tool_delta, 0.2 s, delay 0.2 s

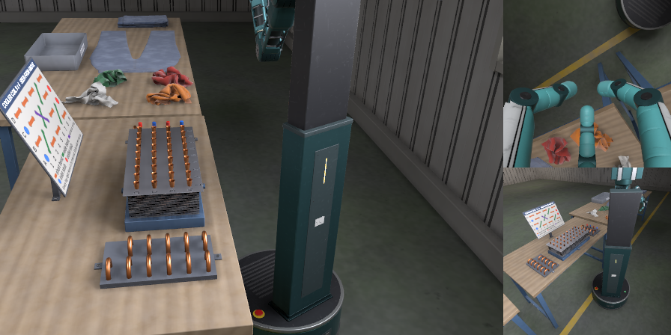R 97 595 2302, 0 100 4, -80 2 -59, 29, tips 0 -23 152, 20 12 152, -20 11 152. Base. Camera 869, 1 46 89, 100 -3 0

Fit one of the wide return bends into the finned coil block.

R502499499500500500501t500500500i501500500m499500500 B520500509
